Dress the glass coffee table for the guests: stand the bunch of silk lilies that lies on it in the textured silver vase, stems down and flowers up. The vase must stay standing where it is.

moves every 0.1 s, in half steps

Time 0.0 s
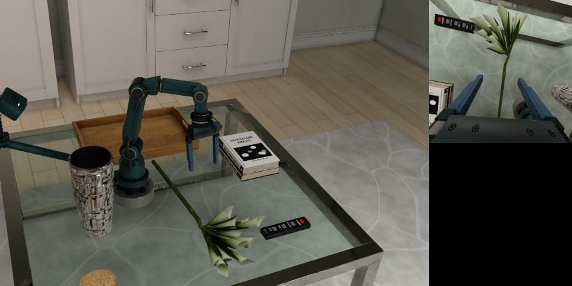C533 R506737578509598484414500449080

R500500500500500500495
R498510498
R494524496504502500496
R490542493
R488556495504500500495
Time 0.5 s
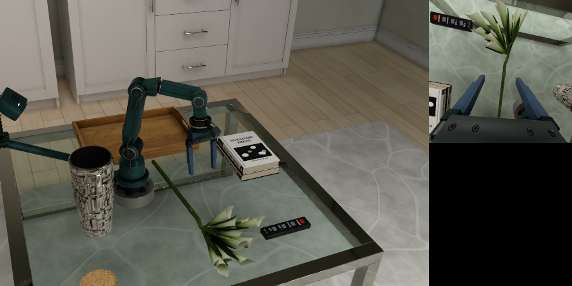C533 R505742577509598485413501450066

R484572497502496500500
R482584497502492500495
R480594497500492500500
R482600497498496500496
R486596495498502500500
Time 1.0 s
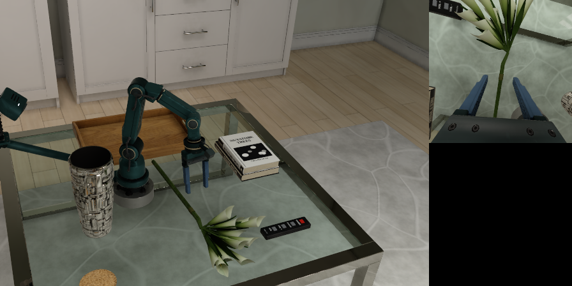C533 R501762576509599486415500447057

R492588494496506500495
R499570492496508498500
R500550496498508498500
R500530498
hold
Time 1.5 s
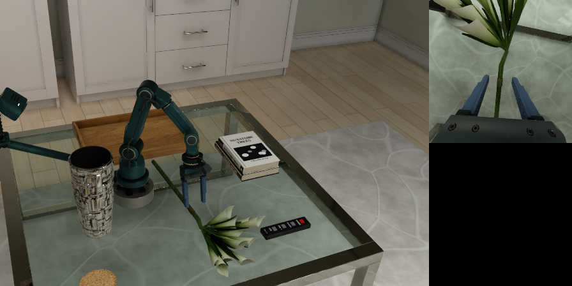C533 R500774575509598484413500451052

hold
hold
R500506500498500500495
R502532498
R502558496498500500496
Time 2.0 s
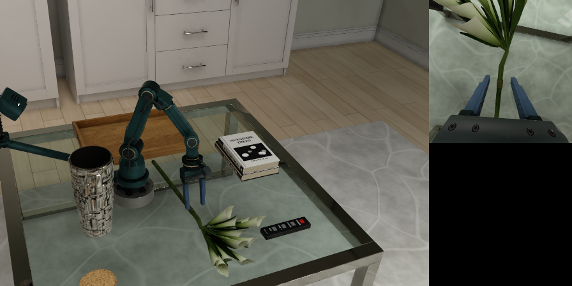C533 R500778575510598483413500451043

R502566496
R502556498500500500495
R502540500
R500526500
hold
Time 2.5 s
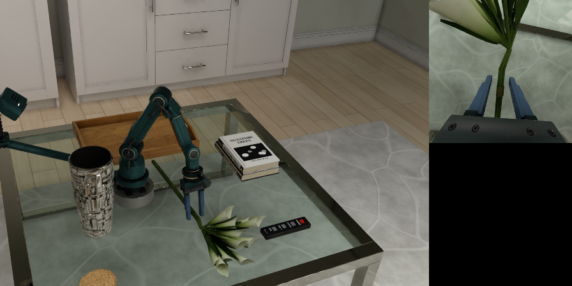C533 R501788575509598483413500451038

hold
hold
R500500500500500500462
hold
hold
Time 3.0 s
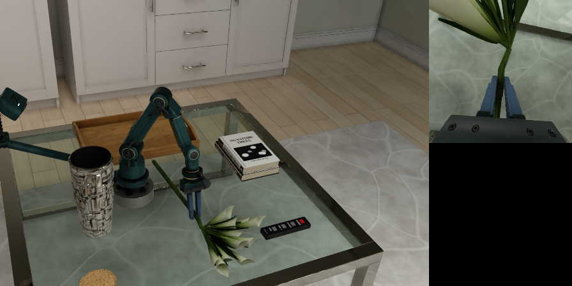C533 R501788575509598483413500451015

hold
hold
hold
R502482496498500500500
R504460492494502500500
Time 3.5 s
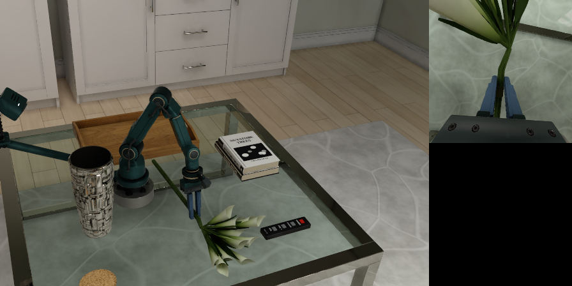C533 R501787574509598482413499451015

R507432486488502499500
R505414480486502501500
R506416476486500501500
R503434478490500501500
R503460486
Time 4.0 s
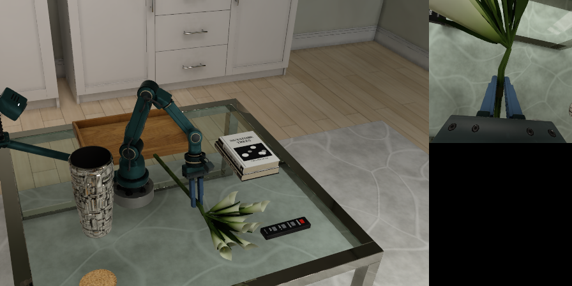C533 R502771570508596474412495452015

R501482492496502500500
hold
hold
hold
R505478490494500500500
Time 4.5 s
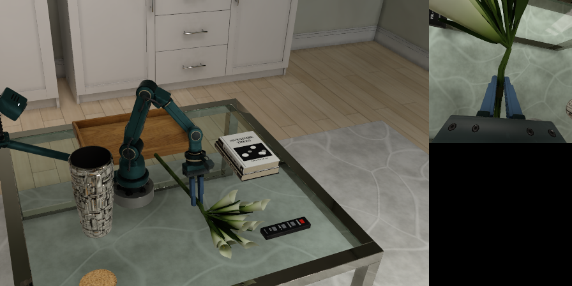C533 R502769569508596473412494453015

R505456478490500499500
R508428466484500499500
R507410458480502501500
R507394450474502500500
R506384444470504500500
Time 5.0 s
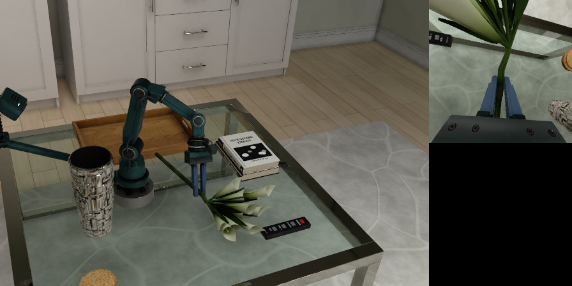C533 R503752561507591460412487455015

R508378440466504498500
R510378439462504498500
R512380437458504497500
R512380437454504499500
R512384441454504499500
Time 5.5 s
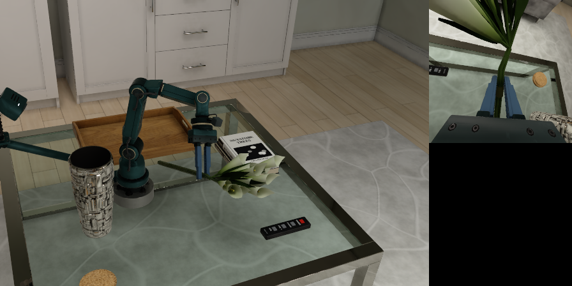C533 R505725547506575434410476463015

R510386444454504501500
R507388450454504501500
R503388454454504503500
R499388458454504505500
R496390462455504507500
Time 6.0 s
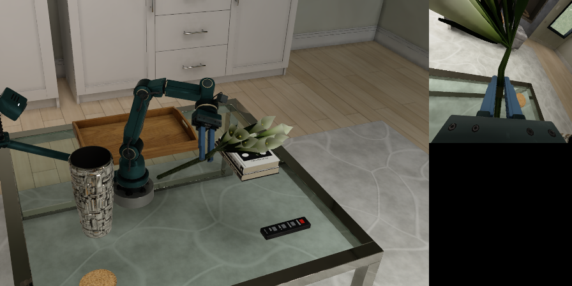C533 R506700537502548412410462477015

R492390465455504509500
R490390469455504509500
R490388473455504511500
R487390477457504511500
R485390481457506511500
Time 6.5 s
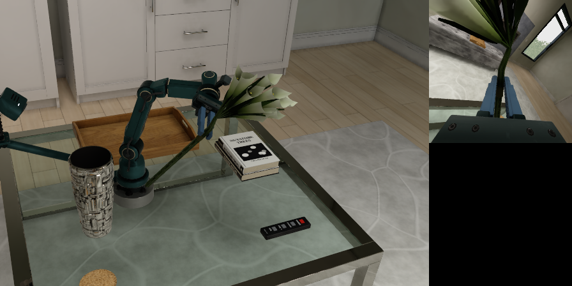C533 R504675530497517401414450494015

R483390485457508511500
R479392491457508513500
R474394494459510515500
R466396500459512515500
R456400505463518518500
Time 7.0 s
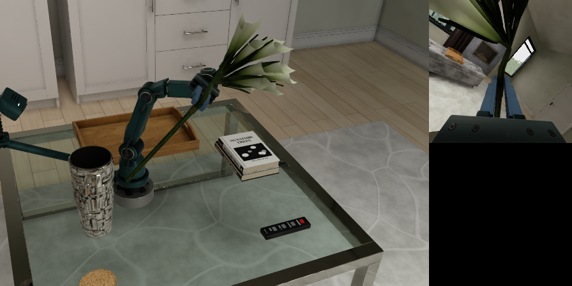C533 R498651529489484402421442518015

R437412514467524518500
R421428521475528518500
R414456525483530513500
R416480523490530507500
R433498516494528500500
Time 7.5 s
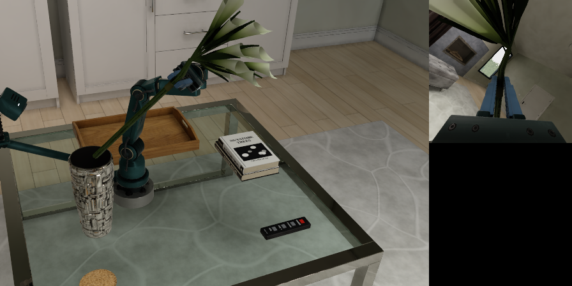C533 R481640533472467410434438543015

R449506511498522498500
R470506506
R486504503500504498500
hold
hold
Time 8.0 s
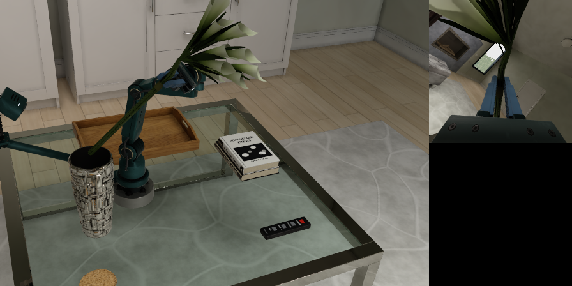C533 R476641534465467412437439548015

hold
R484510497498506494500
R466522496497512490500
R440538496495522484500
R422550499493528482500
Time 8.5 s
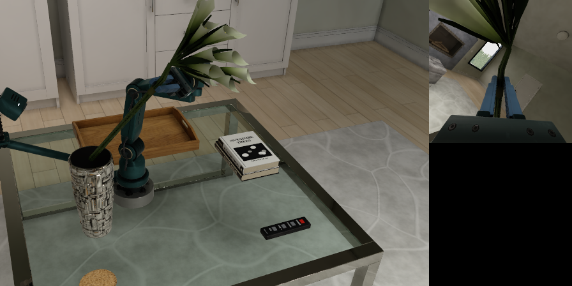C533 R469645534456468416437445555015

R412558500493530480500
R410562502493530480500
R412564504493530478500
R413564509491530477500
R415566511491530479500
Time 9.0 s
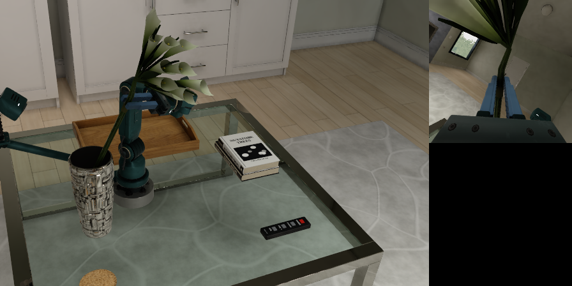C533 R449659535433471431444458572015

R417568513491530479500
R419572513493530482500
R423574513493530482500
R427578513493528482500
R431582512493528482500
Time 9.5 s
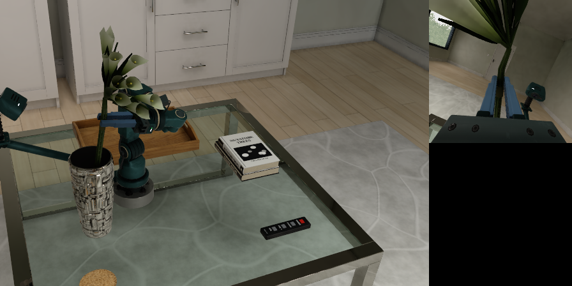C533 R432676538416478450457470585015

R437586510495526482500
R445588507497526484500
R456580505499522486500
R466568504499518490500
R476552504499512492500
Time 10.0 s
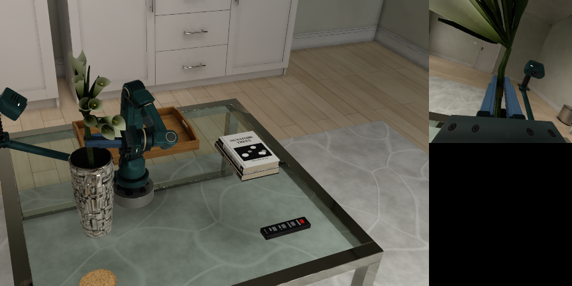C533 R421693539407486466470476592015

R482540503498508494500
R488528503500506494500
R492520501500506496500
R496510502
hold
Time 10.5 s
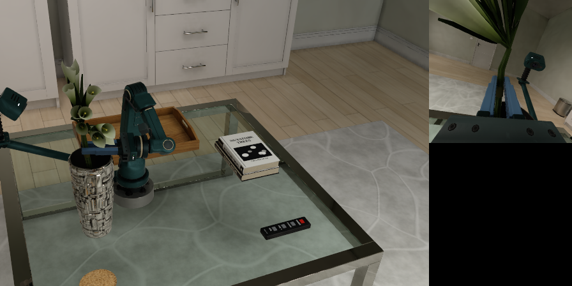C533 R419698540405489470473477594015

hold
hold
R500500500500500500537
hold
hold
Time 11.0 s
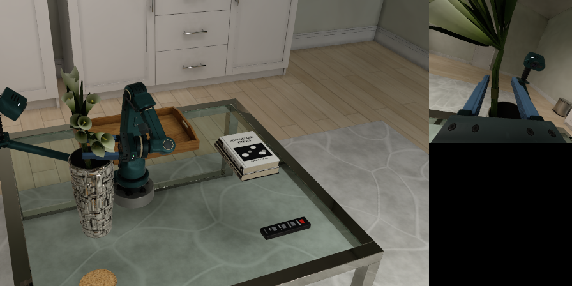C533 R419698540405489470474477594052

hold
R508502503500496498507
R524504508498490494500
R543504511499482490507
R559500512499474488500
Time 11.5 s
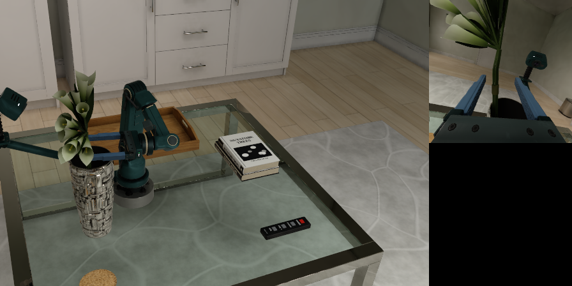C533 R424699541407493464466479592066

R574498503501468488507
R589496490501466488500
R589498482501468490507
R577500483500474494500
R553502487500484498500
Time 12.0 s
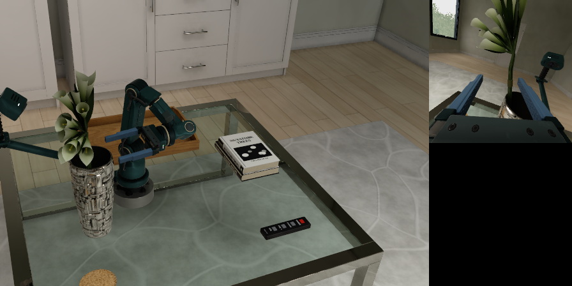C533 R442699539418499443444482581080

R528500494
R510500497
R502500498500498500500
hold
hold
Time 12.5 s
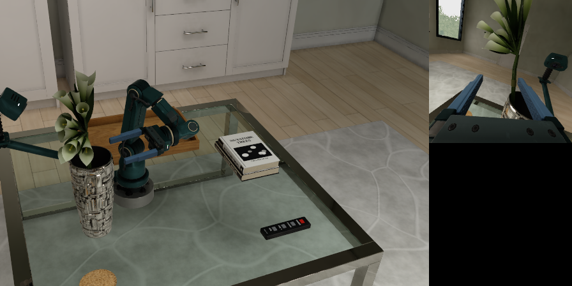C533 R444699538419499441442482580080

hold
hold
hold
hold
hold
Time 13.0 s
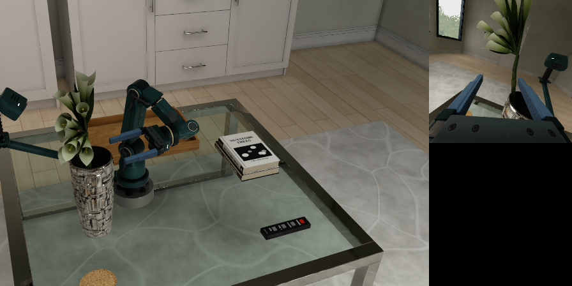C533 R444699538419499441442482580080

hold
hold
hold
hold
hold
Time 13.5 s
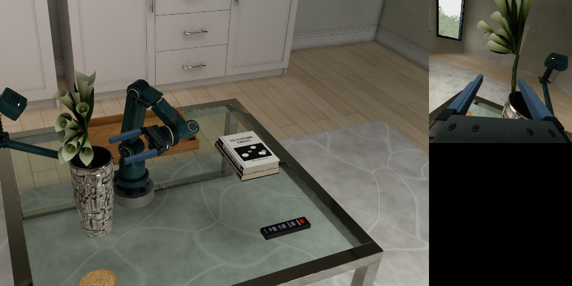C533 R444699538419499441442482580080

hold
hold
hold
hold
hold
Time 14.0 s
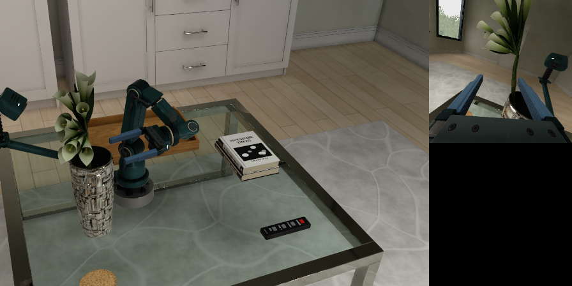C533 R444699538419499441442482580080

done
